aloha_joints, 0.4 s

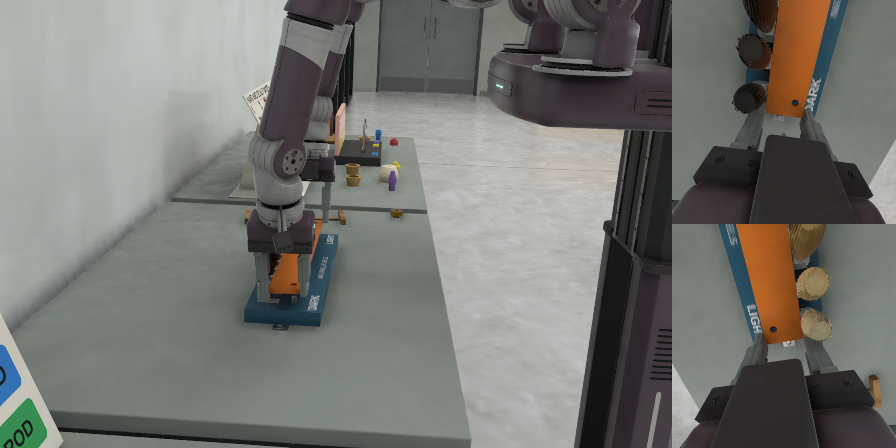R joints 7 82 -4 88 -141 -21 45, 476 -187 64, -2 23 -97, 100 0 -2, 52. L joints 8 84 -8 91 -140 -21 44, 473 193 64, -2 -23 -97, -100 0 2, 51. Torso joints 890. Base. Camera 327 1191 474, 7 -95 -29, -100 -8 3
[0.132, 1.459, -0.148, 1.595, -2.441, -0.359, 0.766, 0.55, 0.117, 1.423, -0.070, 1.543, -2.455, -0.365, 0.793, 0.55, 0.890, 0.000, 0.000, 0.000]

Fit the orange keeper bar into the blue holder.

[0.135, 1.487, -0.145, 1.565, -2.438, -0.363, 0.756, 0.44, 0.116, 1.446, -0.067, 1.521, -2.447, -0.359, 0.783, 0.43, 0.890, 0.000, 0.000, 0.000]
